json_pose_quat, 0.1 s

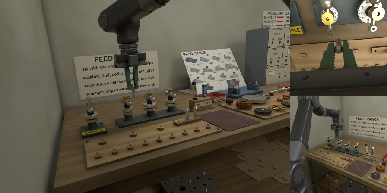R 666 235 1019, 0 -1 -100, 2 -100 1, 15. Camera 19 415 1129, 92 -32 -22, -35 -93 -8
{"arm": {"position": [0.666, 0.235, 1.019], "rotation": [0.003, 1.000, 0.010, 0.000], "gripper": 0.015}}

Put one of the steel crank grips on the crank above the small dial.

{"arm": {"position": [0.678, 0.253, 1.023], "rotation": [0.001, 1.000, 0.011, 0.000], "gripper": 0.009}}
